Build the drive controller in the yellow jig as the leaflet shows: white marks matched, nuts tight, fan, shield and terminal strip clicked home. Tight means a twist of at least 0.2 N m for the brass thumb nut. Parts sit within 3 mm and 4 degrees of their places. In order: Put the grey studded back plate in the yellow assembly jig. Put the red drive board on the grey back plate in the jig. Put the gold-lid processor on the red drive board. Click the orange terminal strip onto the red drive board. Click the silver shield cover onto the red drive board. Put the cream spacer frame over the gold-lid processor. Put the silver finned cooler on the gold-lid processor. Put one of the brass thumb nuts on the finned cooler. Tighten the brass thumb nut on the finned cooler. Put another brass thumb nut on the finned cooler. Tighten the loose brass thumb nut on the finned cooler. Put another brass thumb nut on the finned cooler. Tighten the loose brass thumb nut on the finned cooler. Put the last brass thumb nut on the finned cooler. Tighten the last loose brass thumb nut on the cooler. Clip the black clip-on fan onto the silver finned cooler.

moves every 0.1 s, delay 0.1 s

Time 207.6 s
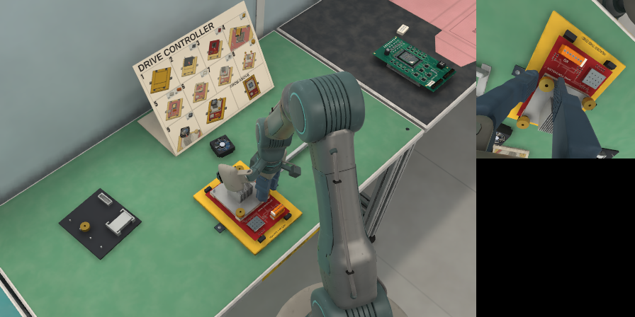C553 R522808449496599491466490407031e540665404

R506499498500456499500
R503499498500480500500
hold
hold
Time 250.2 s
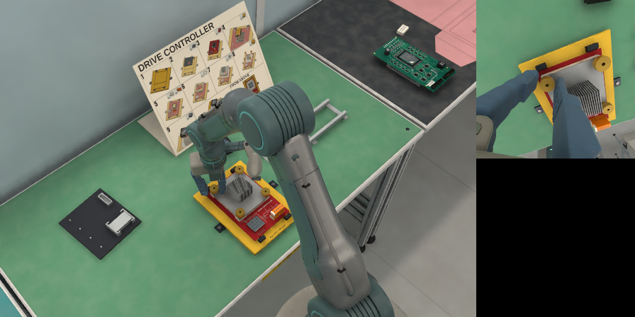C553 R492808456510599503595490530031e520671402

R497500499501493500500
R499500496500522500500
R501499494500545501500
R500499493500555501500
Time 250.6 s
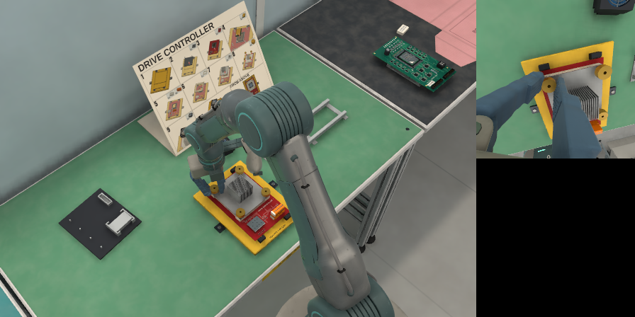C553 R491808455511599501599489506022e519672403

R499499493499557501500
R497499493499556501500
R496499494500556501500
R495499495500556501500
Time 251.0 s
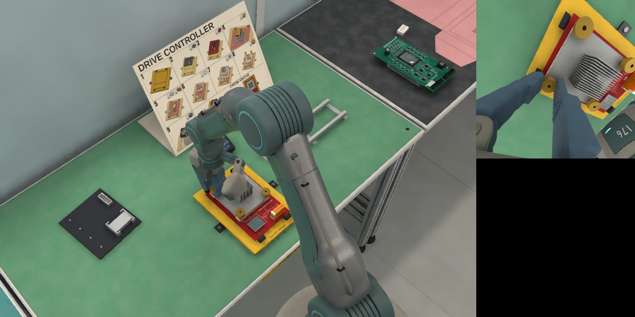C553 R490808453508599493570489429022e520673404

R495499496500556501500
R494499497500556502500
R494499498500556502500
R494499500500556501500
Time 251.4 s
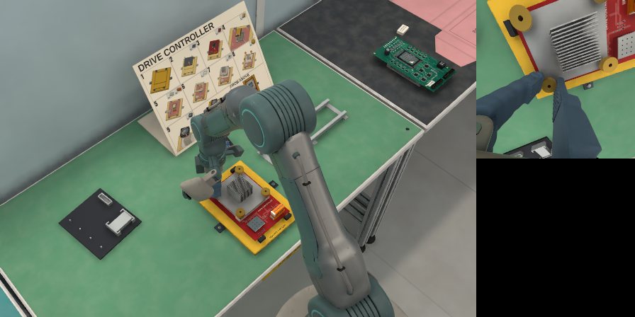C553 R488808452499599490493490401022e521672405

R494499501500556501500
R494499502500556501500
R495499503500553501500
R497499502500533501500
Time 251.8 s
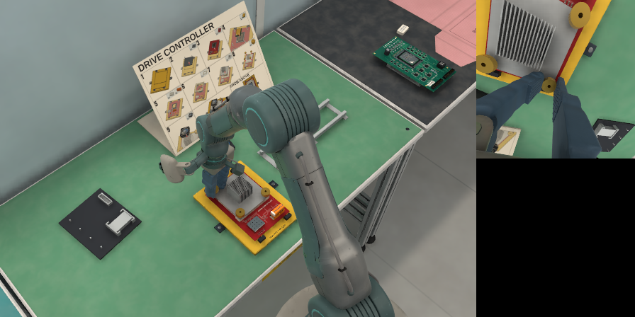C553 R486808453492599493422490438022e522671404

R499499500500511501500
hold
hold
R499499498500500501510
R498498497500496501509
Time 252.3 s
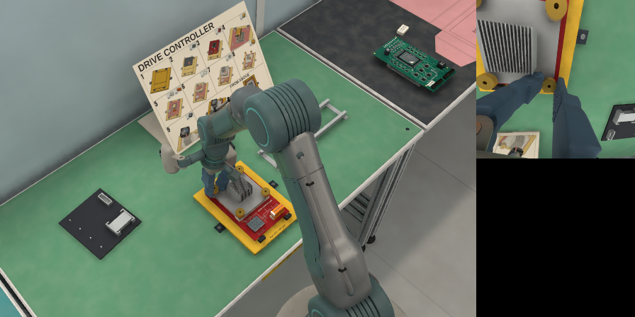C553 R485808453491599494416490446022e523671404

R500498495500476500500
R502498493500455500500
R506499494500445500500
R508499496500444500500
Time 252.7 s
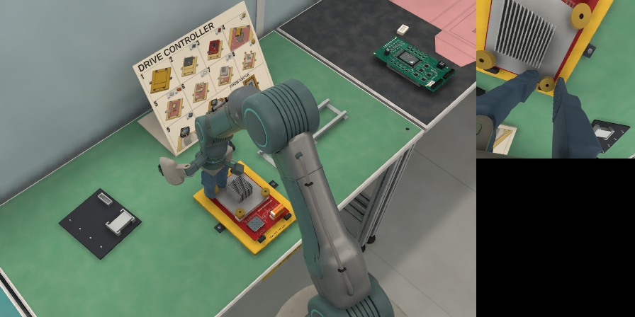C553 R486808452495599491457490410031e522671404

R508499497500443499500
R508499499500443499500
R508499501500444499500
R508499502500444499500
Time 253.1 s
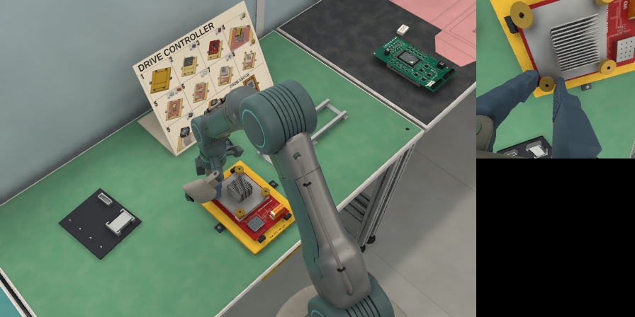C553 R490808452504599491540490409031e521672404

R506499503500444499500
R505499505500444499500
R504499507501444499500
R503499507501444499500
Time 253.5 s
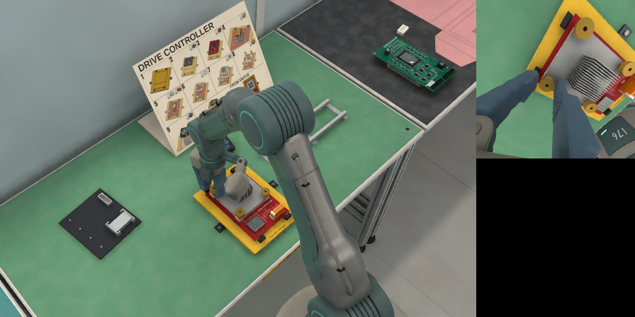C553 R492808454510599497595490469031e520672403

R501498507501444499500
R499498506500448500469
R498499503500467500500
R498499499501492500500
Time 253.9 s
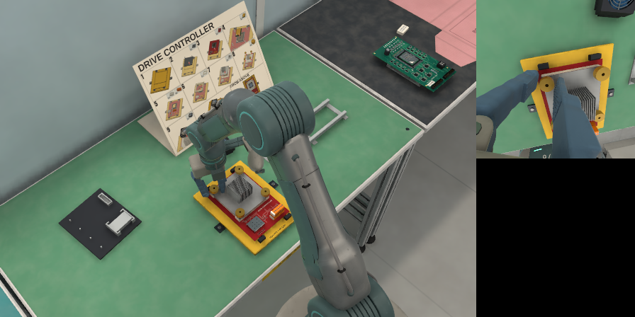C553 R492808457509600503592490538028e520671403

R498499495501522500500
R500499493500546500500
R500499493500556500500
R499499493500557501500
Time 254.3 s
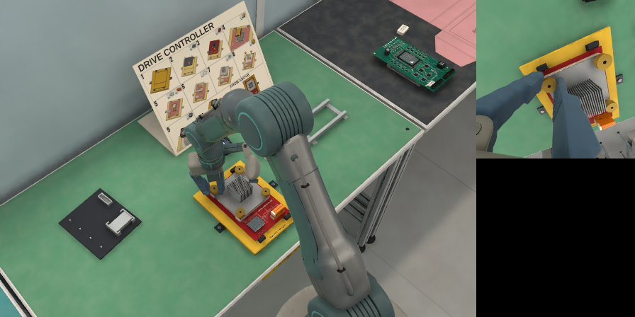C553 R491808455511599499598489485022e519672403

R498499494499556501500
R496499494499556501500
R495499495500557501500
R495499496500557501500
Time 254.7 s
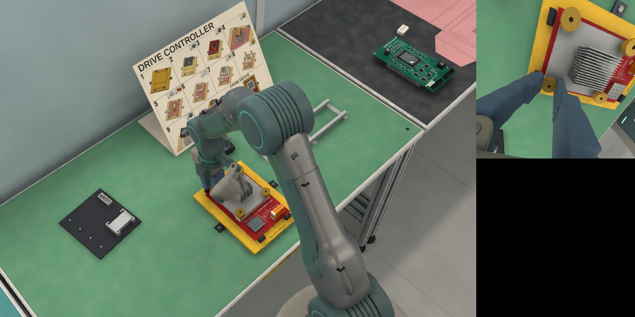C553 R490808452506599491553490416022e520673404

R494499497500556501500
R494499499500556501500
R494499500500556501500
R494499501500556501500
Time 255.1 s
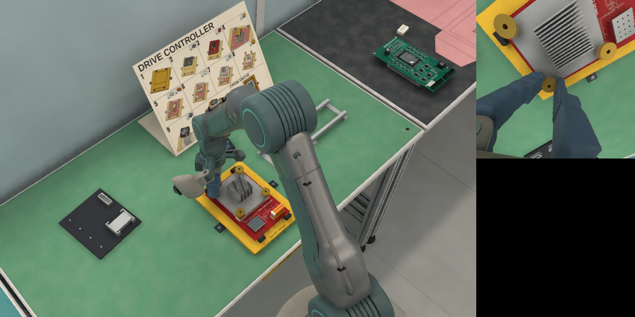C553 R487808452498599490472490404022e521672405

R495499503500556501500
R495499503500552501510
R496499501500532501509
R497498498501508501500
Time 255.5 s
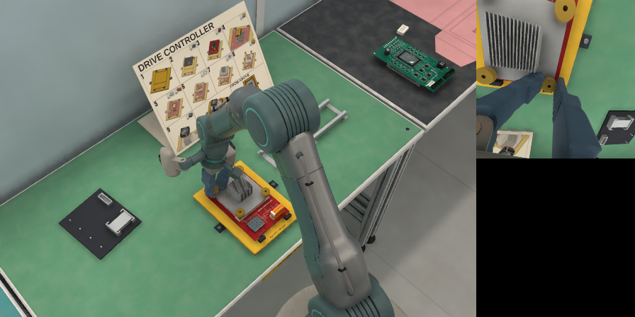C553 R486808453492600494417490445022e522671404

R499498495501478501500
R504499493500454500500
R507499494500444500500
R507499496500444500500
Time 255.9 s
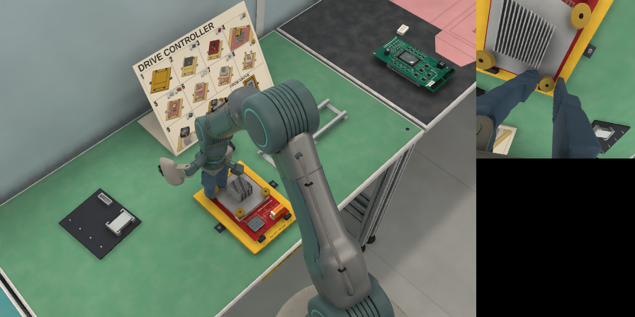C553 R486808451495600491458490410031e522672404

R508499497500444499500
R508499499500443499500
R508499501500443499500
R508499503500444499500
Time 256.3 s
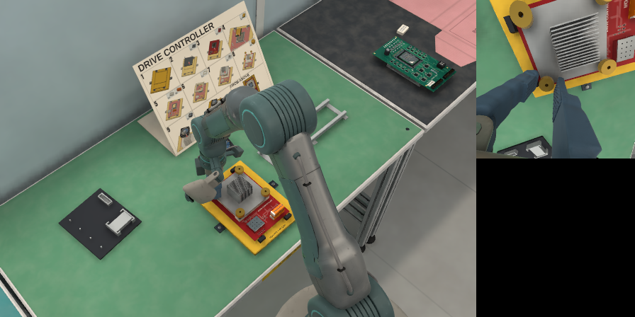C553 R490808451504600491540490409031e521672404

R507499504500444499500
R506499505500444499500
R504498506501444499500
R502498506501444499500
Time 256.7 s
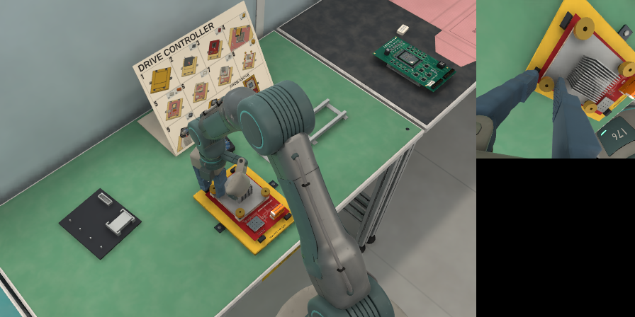C553 R492808454510599497595490469031e520672403

R501498507501444499500
R500499507500448499500
R499499504500468500500
R499499500501489500500
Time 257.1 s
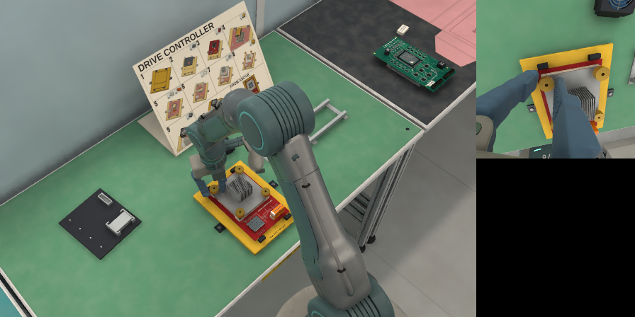C553 R492808457509599503592490538031e520671403

hold
R501499499
R501499499500500500500
hold
R500499499500500500469
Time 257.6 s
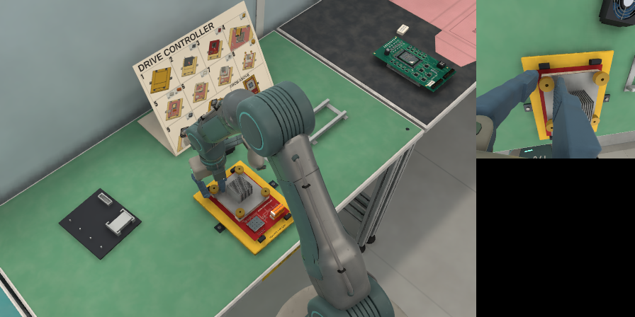C553 R492808457510599504591490539031e520671402

R498499498
R498499497500513500500
R500499495500535500500
R500499494500551501500
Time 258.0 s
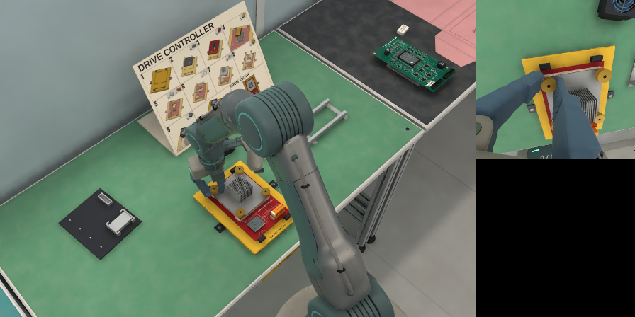C553 R491808456511599502598489516023e519672403

R499499493500556501500
R498499493500557501500
R497499494500557501500
R495499495500556501500
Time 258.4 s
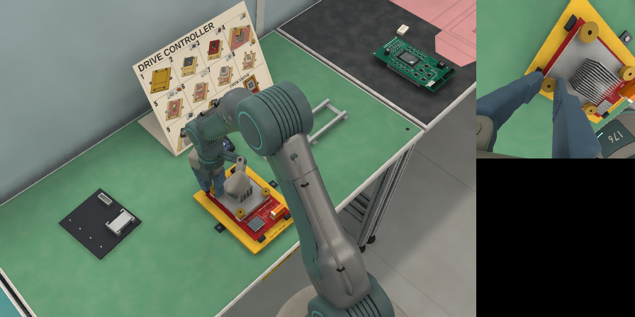C553 R491808453509599494577489437023e519673404

R495499496500556501500
R494499497500556502500
R494499498500556502500
R494499500500557501500
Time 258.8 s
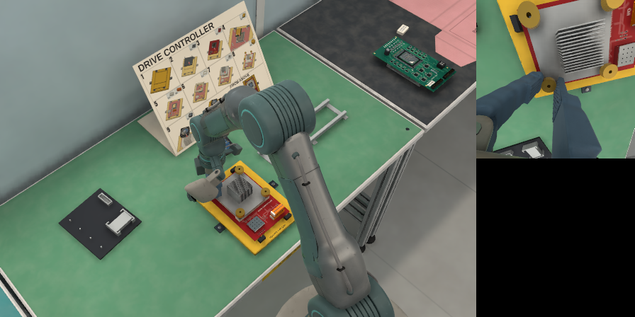C553 R488808452501599490505490401023e521673405

R494499501500557501500
R495499502500557501500
R496499503500557501500
R496499502500545501507
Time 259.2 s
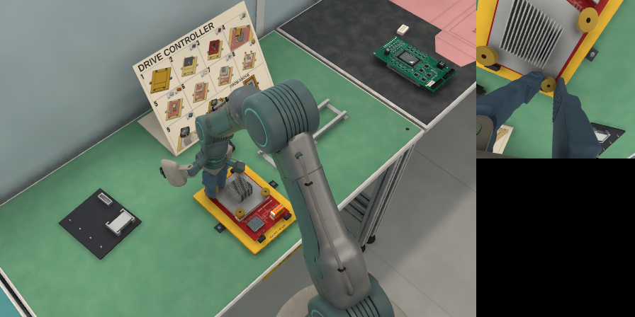C553 R486808453493599493429490431023e522671404

R497499500500522501500
R499499496500493500500
R502499493500464500500
R505498493500446499500
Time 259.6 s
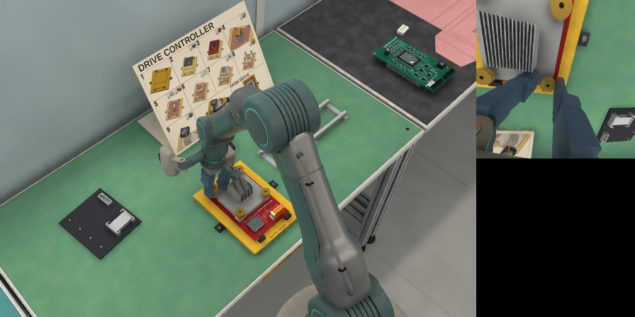C553 R485808452493599493432490427031e522671404

R508499495500441499500
R508499497500441500500
R509499498500441500500
R507499500500454499469
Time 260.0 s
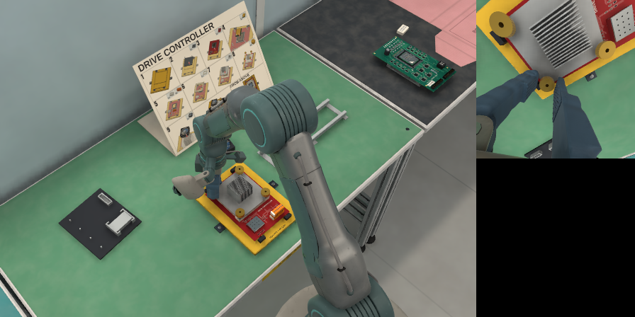C553 R489808451501599490514490401031e521672404

R503499502500477499500
R499499502500504499500
R497499500500526500500
R496499499500536500500
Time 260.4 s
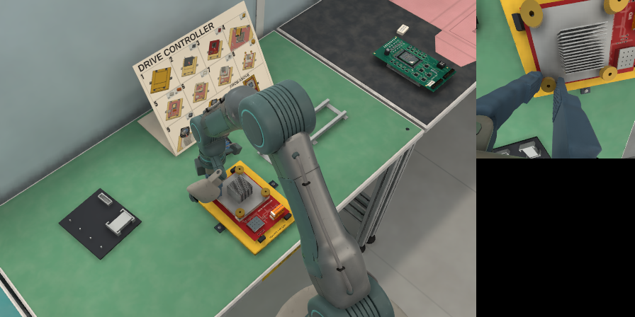C553 R489808452502599490517490402024e521673405

R496499500500537501500
R497499499500527501500
R499499499500513500500
hold
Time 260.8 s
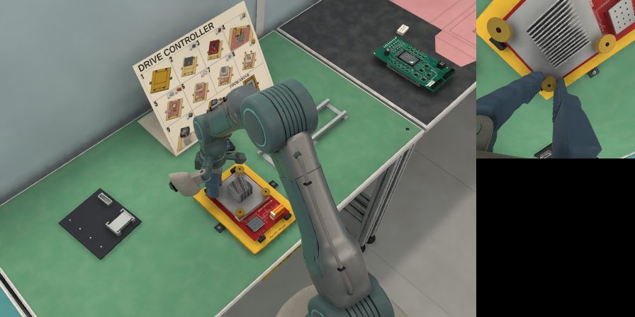C553 R487808452498599490479490403023e521672405

hold
R500499499500506500500
R500499499500511500500
hold
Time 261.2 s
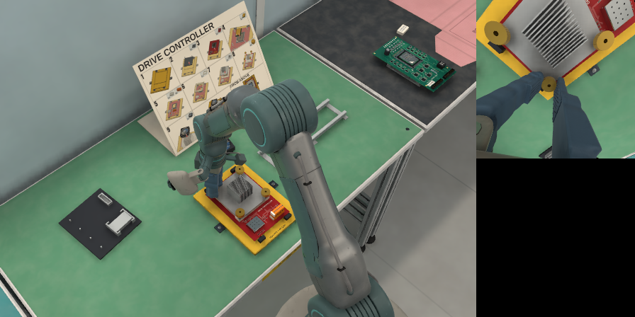C553 R487808452497600490472490404023e521672405

R500499499500504500500
hold
hold
R500499499500501500510
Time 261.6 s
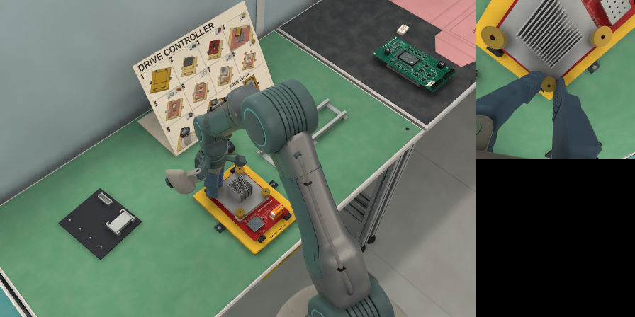C553 R487808452497600491470490405023e521672405

R500499499500501500508
hold
hold
hold
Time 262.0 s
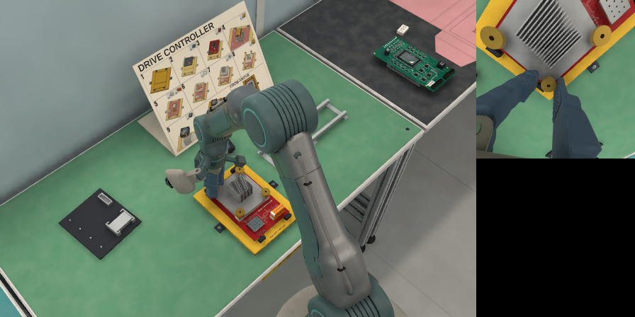C553 R487808452497600490469490405031e521672405

R500498498
R500498497
hold
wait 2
R500489499
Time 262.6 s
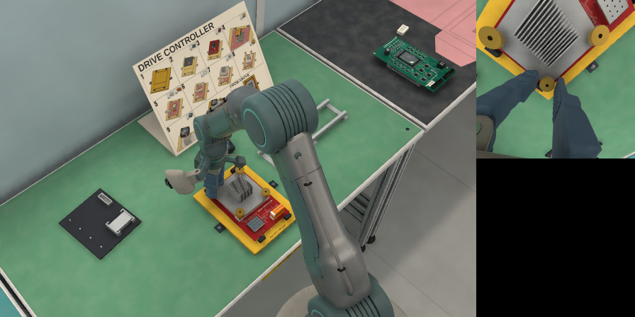C553 R487808452497600491469490405031e521672404

R500479499
R501470502500501501500
R501469508500504500536
R501480524501511500500
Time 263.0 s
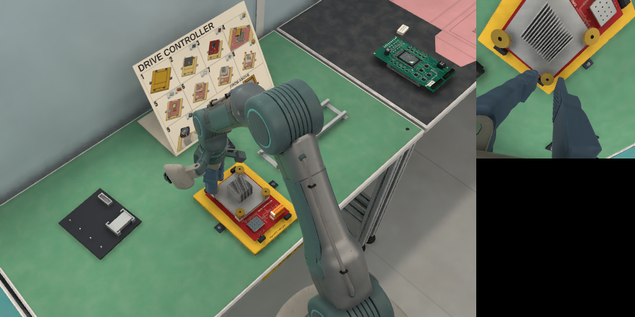C553 R487799452496599491468490406031e525667400

R501495540501518499500
R501506549501522499500
R501509552502523499500
R502509552503523499500
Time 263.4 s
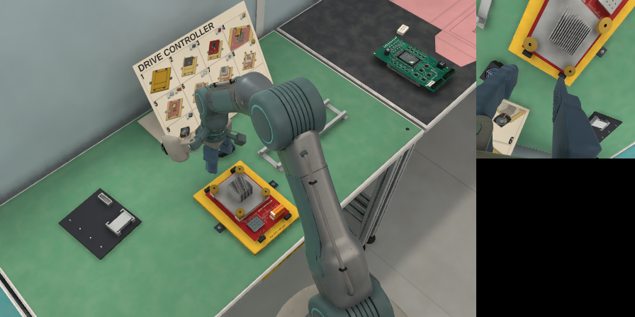C553 R487798470496600493444492418067e524675410

R502508550503523499500
R501507544502520499500
R501506536502516499500
R501504524502511499500
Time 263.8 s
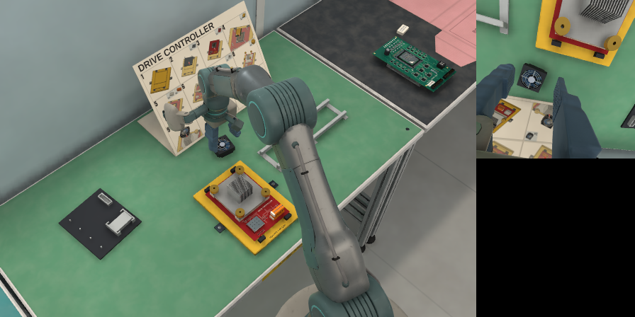C553 R487801491496600496421495439067e523687421

R500502514502507499500
R499500506
R500499501501501500500
R500498499
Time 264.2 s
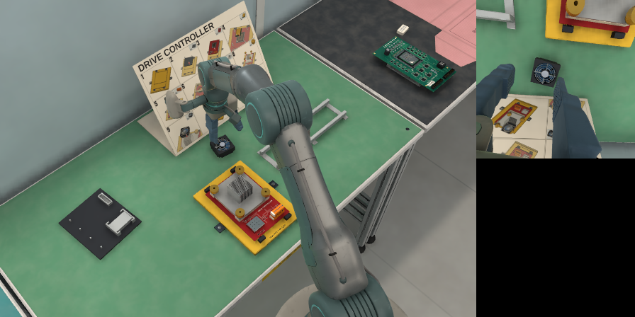C553 R488803497497600498415496447067e523690423

hold
hold
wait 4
R497504497
R495511495
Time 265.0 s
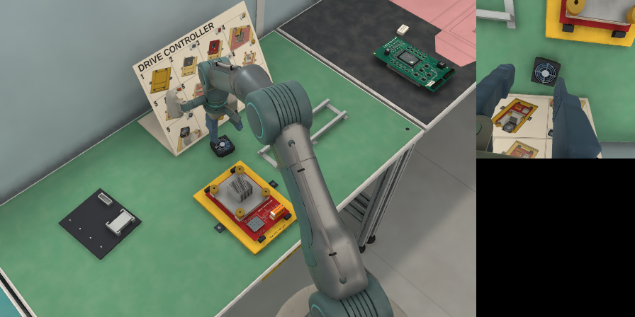C553 R487803497497600498415496447067e523690423

R495517494
R497520496
R499521497
R500519499
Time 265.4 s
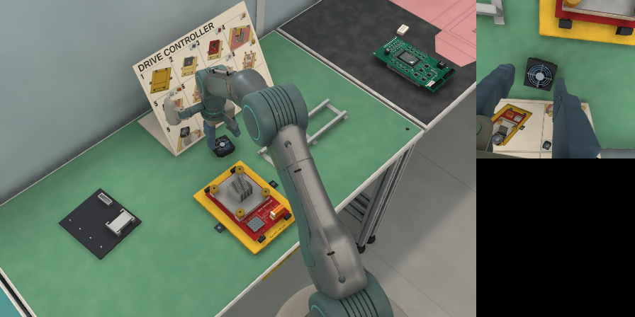C553 R486811495497600498415496447067e521694424

R501513499
R503506500
hold
hold
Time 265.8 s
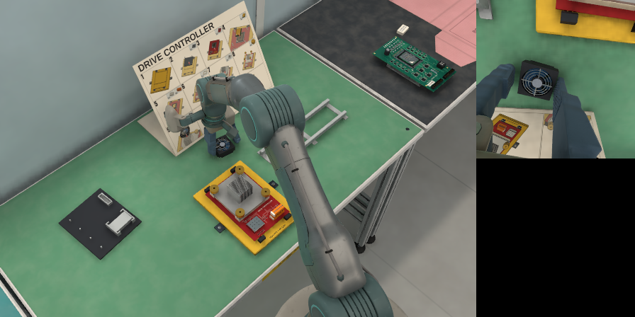C553 R486816496497600498415496447067e521696426

hold
R500499499500500500460
R500499499500500500460
R500499499500500500460
R500498499501500500460
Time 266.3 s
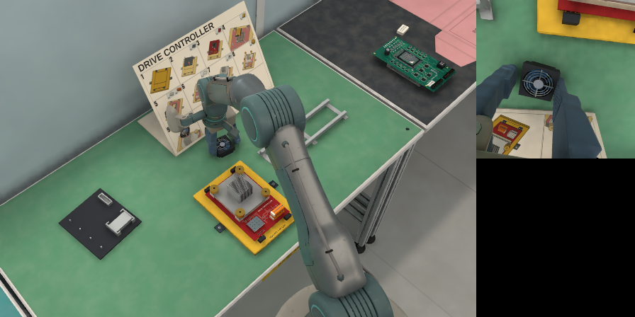C553 R486816496497600498415496447055e521696426

R500499499501500500490
R500499498500500500490
R500499498500500500490
hold
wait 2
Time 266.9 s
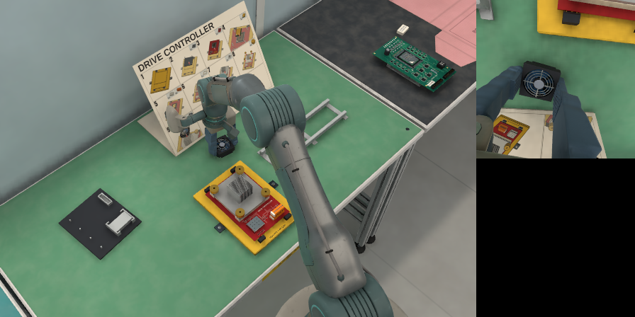C553 R486816496497600498415497447055e521696426

hold
R500490499
R500480499
R500470498500500500500
R501466495
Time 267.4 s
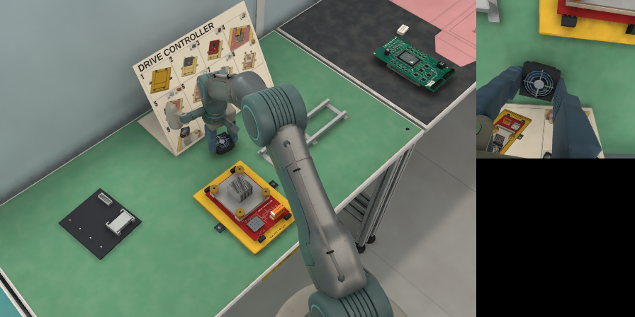C553 R486809495497600499415497447055e522692424

R504469484500498500500
R508475471500496500500
R512481459499495500500
R514486453499495499500
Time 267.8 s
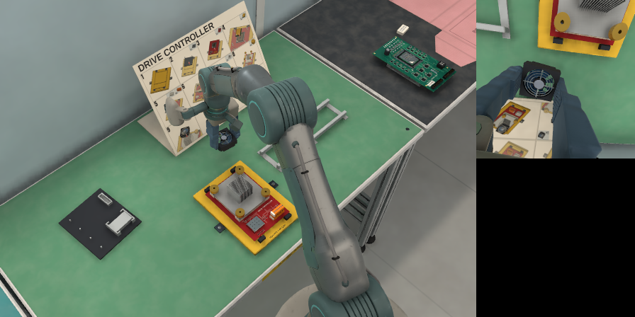C553 R490799485496600499418496443055e525679415

R515489451499495499500
R515489451499494499500
R515489451499494500500
R514489453499495500500
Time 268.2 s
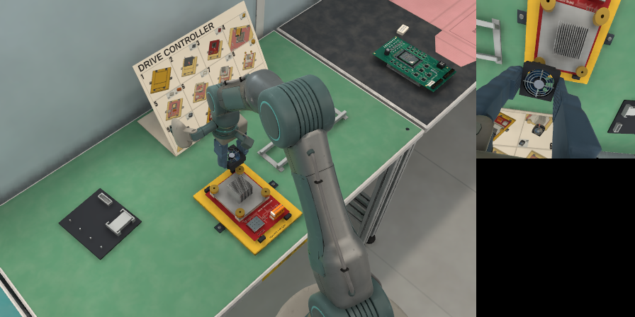C553 R496795464497600498423497436055e530666401

R513492459499496500500
R510495467499496499500
R506501479
R503505489
